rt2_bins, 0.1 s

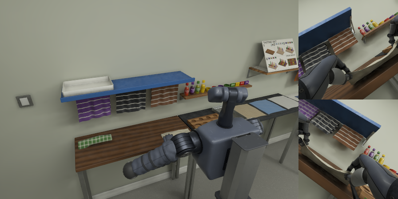R 446 -94 903, 78 24 -58, 56 14 81, 0, tips 15 42 123, 17 53 124, 6 45 63, -10 43 56, -22 42 51. L 447 112 905, 78 -23 -58, -57 11 -81, 0, tips 15 -42 125, 16 -53 126, 6 -45 63, -10 -43 56, -22 -42 51. Base. Camera -568 616 1816, 84 -29 -45, -32 -95 -1

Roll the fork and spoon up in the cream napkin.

0 131 128 131 126 139 128 255 128 128 128 128 128 128 128 128 128 128 128 128 128 128 128 131 128 132 129 139 128 255 128 128 128 128 128 128 128 128 128 128 128 128 128 128 128 128 128 128
